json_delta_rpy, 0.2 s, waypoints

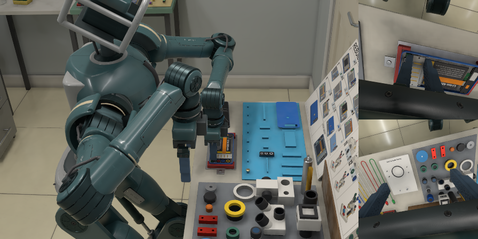R 270 -306 327, 0 0 -100, -1 100 0, 110. L 298 81 32, 0 0 -100, 0 100 0, 21. Base. Camera 397 -1193 1061, -13 81 -57, 99 11 -6

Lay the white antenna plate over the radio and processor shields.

{"right": {"position": {"x": 0.2, "y": 0.1, "z": 0.0}}, "left": {"position": {"x": 0.1, "y": -0.1, "z": 0.1}, "rotation": {"roll": 0.3, "pitch": 0.4, "yaw": 0.0}, "grip": 0.22}, "base": {"forward": -0.2, "left": 0.2, "turn_left": 0.0}}
